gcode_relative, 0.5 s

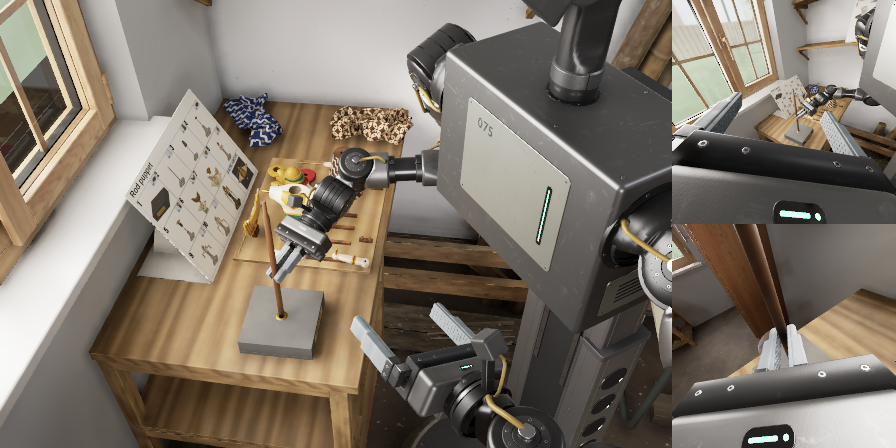R 383 -359 914, 85 39 -34, 42 -91 0, 11. L 379 129 1304, 7 -100 -7, -92 -4 -39, 110. Base. Camera 642 552 1941, -29 -66 -69, -90 44 -5

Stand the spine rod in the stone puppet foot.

T1 G91 G1 X0.1 Y-1.2 Z-4.4 A0.0 B-0.1 C0.5 S0.2
